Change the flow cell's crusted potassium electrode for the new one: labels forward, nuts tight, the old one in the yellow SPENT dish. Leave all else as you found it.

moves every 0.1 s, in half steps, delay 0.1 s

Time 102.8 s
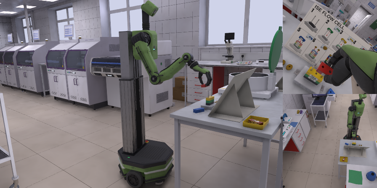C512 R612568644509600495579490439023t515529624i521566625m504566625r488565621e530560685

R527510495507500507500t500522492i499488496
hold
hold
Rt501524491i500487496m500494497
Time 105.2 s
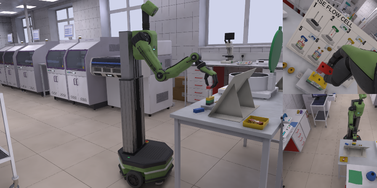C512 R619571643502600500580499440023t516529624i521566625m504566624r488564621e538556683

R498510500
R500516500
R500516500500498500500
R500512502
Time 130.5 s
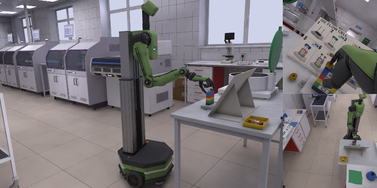C512 R617580649541590482575456450032t515517624i515584626m507544574r490540566e514569697

R467500520500500500500i500493500
R488500531500496498500i501491500
R512500536502494498500i502490500
R533500530502494498500i503491500
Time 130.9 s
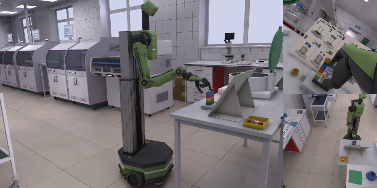C512 R611580652542589483574456450028t515517624i513576625m507544574r490540566e509571699

R548502524i502496500
R546502499
R531502477i500508501
R504500468500502500500i499506500
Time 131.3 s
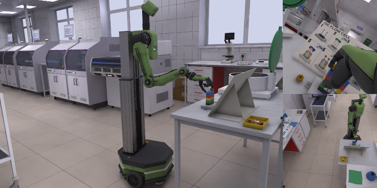C512 R620580653542589484576456451025t515517624i516570625m507544574r490540566e516569699

R483498474498504502500i499507500
R470498478498504502500i498504500
R461498485498504500500
R456498501i499495500
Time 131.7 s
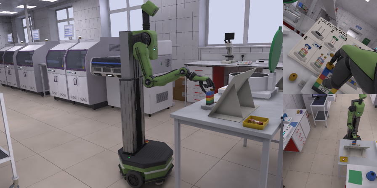C512 R617580649541590482575456450031t515517624i515583626m507544574r490540566e515569697

R457500521i500493500
R480500536502496500500i501491500
R509500543502494498500i500496500
R537500529502494498500i500499500
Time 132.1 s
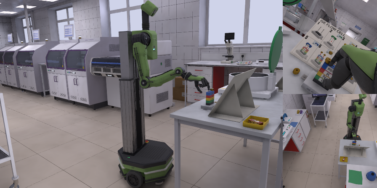C512 R611580653541589483575456450028t515517624i515576626m507544574r490540566e508571699

R549500508i500501500
R542500485
R526500471500502500500i500503500
R502500468500504502500
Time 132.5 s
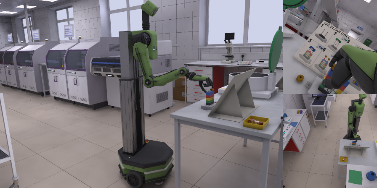C512 R619580654542589484576456452027t515517624i515574625m507544574r490540566e515570701

R483500472498504502500i499503500
R470500478498504502500
R463498486i499497499
R457498503500502500500i500493499
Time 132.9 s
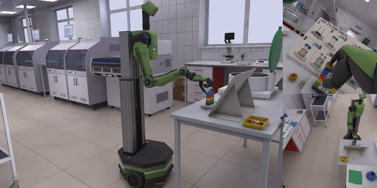C512 R617580649540590482575456450031t515517624i515583626m507544574r490540566e515569697

R459500521i500492499
R480500536502496498500i501491500
R507500543502494498500i501496500
R535502528502494498500i501500500
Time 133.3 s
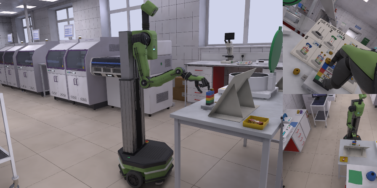C512 R611580655542589484575456451027t515517624i515575625m507544574r490540566e509571701

R550500506
R542500485
R526500469500502500500i499503501
R510500465498504502500
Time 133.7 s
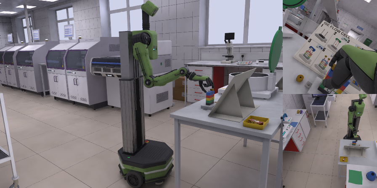C512 R620580653542589484575456451027t515517624i516576625m507544574r490540566e516569699

R502498466498504502500
R499500478
R499500492
hold
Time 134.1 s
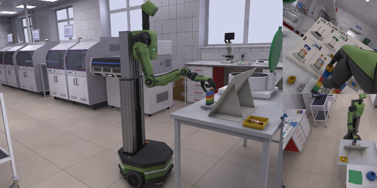C512 R620580648541590483575456450028t515517624i515577626m507544574r490540566e517569696

hold
R490500503
R479500506
R473500503500502500500
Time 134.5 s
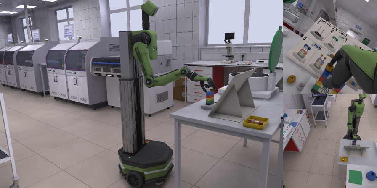C512 R618580648541590483575456450029t515517624i514579626m507544574r490540566e515569696

R468500498
R463500508i501494499
R461500522
R482500536500496500500i502492499
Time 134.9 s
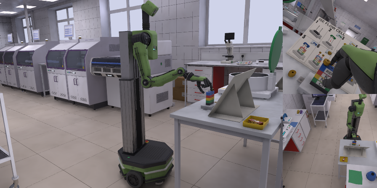C512 R612580649541590482574456449029t515517624i514579625m507544574r490540566e511570696

R509498543502494498500i501498500
R537500529502494498500i500501500
R549500508502496498500
R542502485
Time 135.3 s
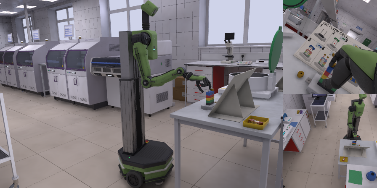C512 R615580656542589484575456451026t515517624i516573625m507544574r490540566e511571702

R526500469500502500500i499502501
R502500468498504502500
R483500474498504502500
R470500480498504502500i500499500
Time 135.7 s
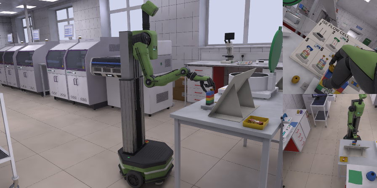C512 R619580650541589483575456451029t515517624i515579626m507544574r490540566e516569698

R465498488
R459498503500502500500i500493499
R457500521i500491499
R477500538502496500500i501490499
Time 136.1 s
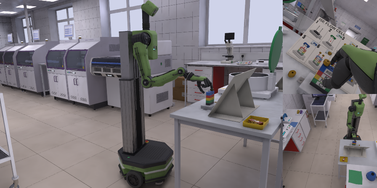C512 R611580650541590482574456449028t515517624i514577625m507544574r490540566e509571697

R507500543502494498500i501496500
R535502528502494498500i500501500
R550502506502496498500
R544500485i500502500
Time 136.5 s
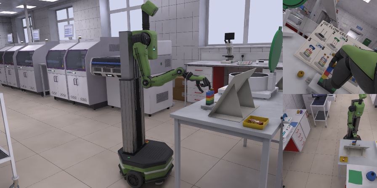C512 R617580656542589485576456451026t515517624i515573625m507544574r490540566e513571702

R528498469500502500500i500503501
R510498463498504502500i500503501
R500500466498504502500
R498500480
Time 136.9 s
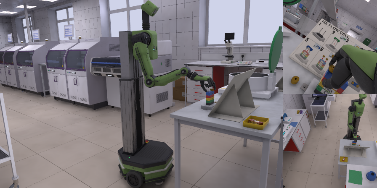C512 R620580650541590483575456451028t515517624i515577626m507544574r490540566e517569698

R499500492
hold
hold
R502490498505500513500t501501500i500498499
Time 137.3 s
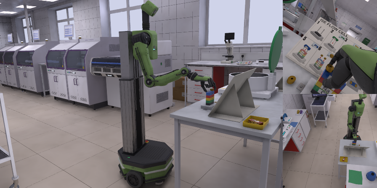C512 R620580648541590483575456450028t515517624i515577626m507544574r490540566e517569696

R504480496511500525500
R508472497512500532500t500501500i500499500
R506476499514500534500
R506476499514500534500
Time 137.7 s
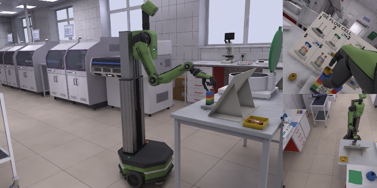C512 R621576648521597490582477447026t515518624i515575625m507544574r490540566e528564691

R508478501514498532500
R516480514511492527500
R529484530508486521500
R546492550505476511500
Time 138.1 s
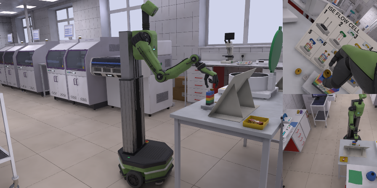C512 R623572651502600499587498451026t515518624i515575625m507544574r490540566e541556689

R557504565502470504500
R555530563500472500500
R542556549500480500500
R525580529500490498500
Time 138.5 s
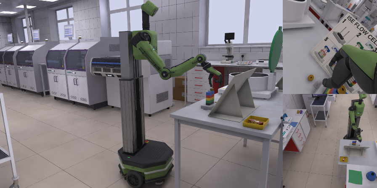C512 R633576662500600500594500467026t515518624i515575625m507544574r490540566e547553694

R511592513
R502582504
R500560502
R498532500
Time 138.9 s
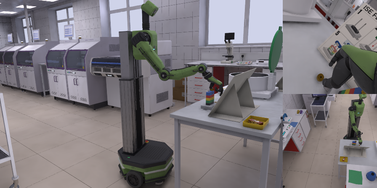C512 R635593665500600500595500469026t515518624i515575625m507544574r490540566e545556698

hold
hold
R500500500
R500502500
R500514500
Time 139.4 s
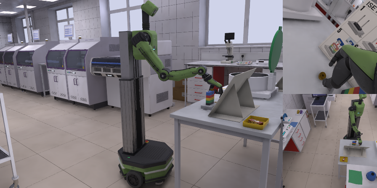C512 R635595665500600500595499469026t515518624i515575625m507544574r490540566e544556698

R500526500
R500534500
R502532500500502500500
R500528500
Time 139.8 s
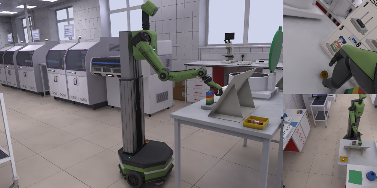C512 R635600665500600500595500469026t515518624i515575625m507544574r490540566e544557698

R500524500t500503500i500496500
R500516500t500511500i500488500
R500508500t500511500i500488500
R500504500t500510500i500494500
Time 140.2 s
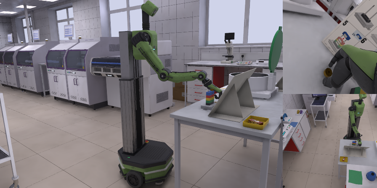C512 R635605665500600500595500468016t515525624i515568626m507544574r490540566e544557698

Rt500503500i500495500
Rt500501499i500495498
R500502500t501506498i502489497m500500498r500500498
Rt501512496i502486495m500500497r500500497
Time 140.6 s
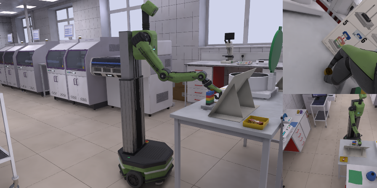C512 R635606665500600500595499468011t515528624i515563625m507544574r490540566e544557698

Rt501513496m500500497r500500497
R500496500t501514496i502487496m500500497r500500497
R500476500m500500497r500500497
R500450500m500500497r500500497
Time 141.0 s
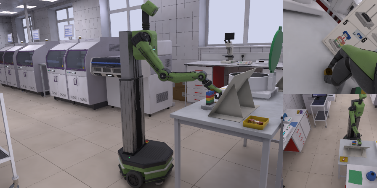C512 R635606665500600500595500468009t515529624i515562625m507544570r490540562e544557698

R500422502500498500500
R500402502m500500497r500501497
R500392498
R497394494m500500497r500501498
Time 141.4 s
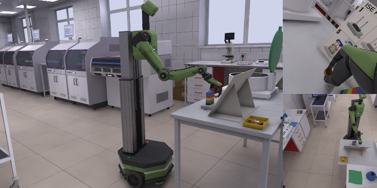C512 R635588665501600500595499469009t515529624i516562625m507544566r490541558e546555698

R482412478500508502500
R465434458500516500500m500501498r500501499
R449466438502526500500
R440490426502532500500
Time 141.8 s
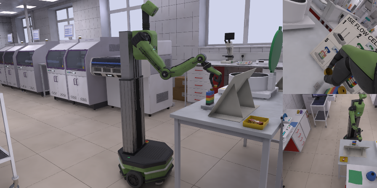C512 R631572660501600499593499464010t515529624i516562625m507544564r490542557e547553694

R437502422502534500500
R439504422500534500500
R449504436500528500500
R461504451500522502500
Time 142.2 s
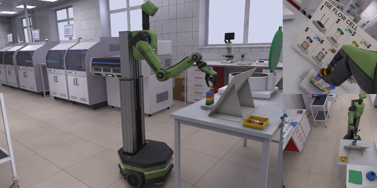C512 R617571642501600500580500440010t515529624i516562625m507545563r490542556e537556683

R479500471
R491500489
hold
hold
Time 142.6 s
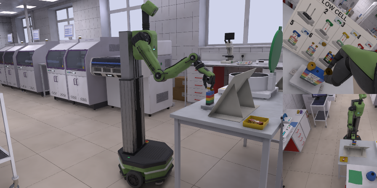C512 R614572637500600500575500434010t515529624i516562625m507545563r490542556e535556680

R500506500
R502512498
R502516498
R502514500
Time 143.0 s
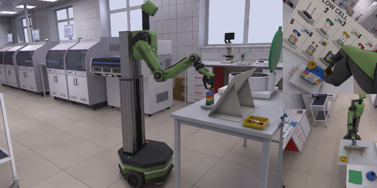C512 R614573637500600500576500434010t515529624i516562625m507545563r490542556e535556680

R500512502
R500510502
R500506500
hold
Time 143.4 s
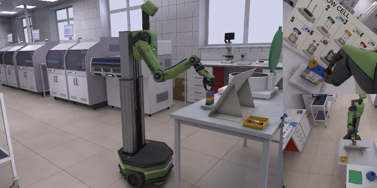C512 R614576637500600500576500435010t515529624i516562625m507545563r490542556e534557681

hold
R500500500t501507498i501493498
R500498500498500498500t500501500i500501500
R496502502493498489500t500499500i500502500
R494508503486496480500t500498500i500503500
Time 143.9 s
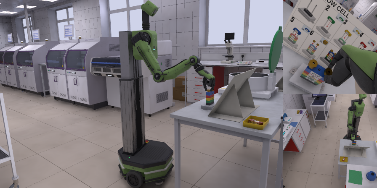C512 R614576637503600498576496435012t515527624i515563625m507545563r490542556e532558682

R491512505483494476500t500497500i500503500
R491512505483494474500t500492500i500509500m500500502r500499502
R491510505483494474500t500492500i500511500m500499506r500499505
R491510505483494474500r500499505
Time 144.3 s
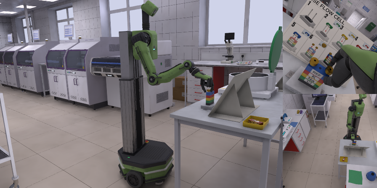C512 R613578638522597486576474440023t515520624i515573625m507545566r490541559e520565686

R493512505483494474500m499500506r500499506
R494512503485494476500m499499505r500499505
R496508504492496485500
R498502502497498494500m500500502
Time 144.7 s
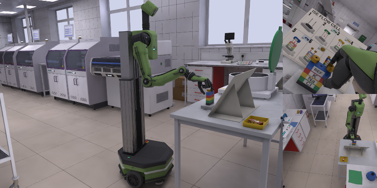C512 R612580638537590478573458446027t515518624i515577625m506544573r490540565e512568688

hold
Rm500500501
R498500500
R478500501500502500500
R457500503
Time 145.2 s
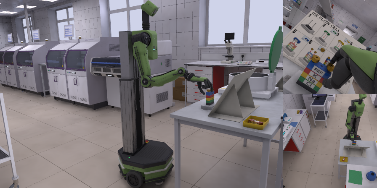C512 R612580638538590478572456447027t515518624i515577625m506543574r490540566e510568689

R454500513t500499501
R465500524i500495500
R488500533502496500500i501493500
R514500536502494500500i501493500
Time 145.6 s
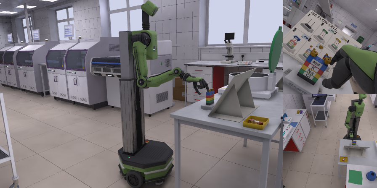C512 R604580640538590478572456446030t515517625i514580625m506543574r490540566e502569689

R533500526i502496500
R545502513500496500500
R541502493i500504501
R529500477i499509501
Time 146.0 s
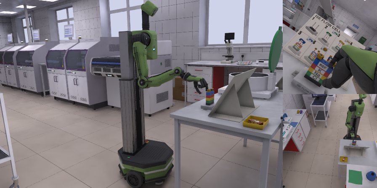C512 R609580645539590479574456448024t515517625i516567624m506543574r490540566e508570693

R508500471500504500500i499510501
R487500470500504502500i498510501
R471500474498506502500i498507500
R464498484
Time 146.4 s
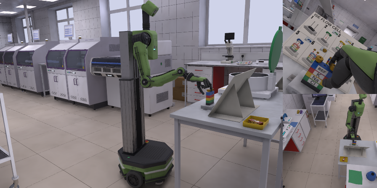C512 R611580641538590478573457447029t515517625i516579626m506543574r490540566e509569690

R462498501i498496499
R467500520500500500500i499493500
R490500531502496500500i500493500
R514500534502494498500i501493500
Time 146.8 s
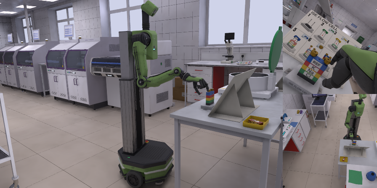C512 R603580641538590478572456446030t515517625i514580625m506543574r490540566e502570690

R533500524i502497500
R543502513
R541500495500498500500
R531500475500500500500i499509501
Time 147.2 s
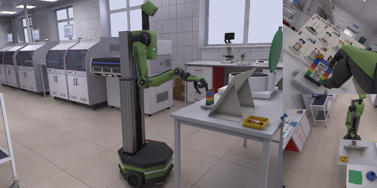C512 R608580645539590480573456448024t515517625i516568624m506543574r490540566e506570693

R508500467500504500500i499511501
R485500470498504502500i498510501
R473500477498504502500i498506500
R465498486i498500500
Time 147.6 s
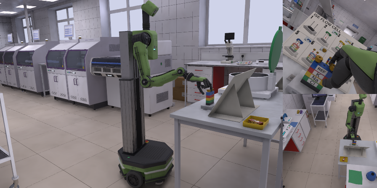C512 R611580641538590478573456447030t515517625i516581626m506543574r490540566e509569690

R464500502500502500500i499496500
R468500518i500493500
R488500531502498500500i501490500
R512500534502494498500i502489500
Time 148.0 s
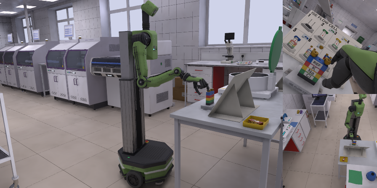C512 R603580641538590478572456446031t515517625i513583625m506543574r490540566e502570690

R531500528i502491500
R546502520500494500500i502496500
R547502497i501502500
R533502478500500502500i500507500
